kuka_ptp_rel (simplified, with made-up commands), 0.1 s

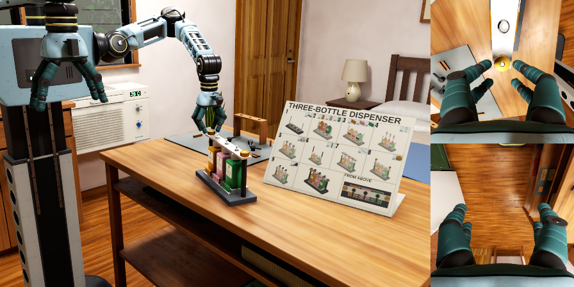R joints 115 21 -101 64 -69 98 133, 555 -125 383, 0 0 -100, 0 100 0, 112, tips 19 -66 131, 19 66 131, -19 66 131, -19 -66 131. L joints 17 110 -38 119 -82 63 -89, 342 447 173, 0 0 -100, -27 -96 0, 33, tips 18 24 131, 19 -25 131, -19 -24 131, -19 24 131. Torso joints 796. Base. Camera 1353 -445 548, -70 64 -31, 67 74 1

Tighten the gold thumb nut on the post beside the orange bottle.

L: PTP_REL {A1 -0.69, A2 -0.33, A3 0.98, A4 0.16, A5 -0.06, A6 0.41, A7 11.77}
L: GRIP(33.2)
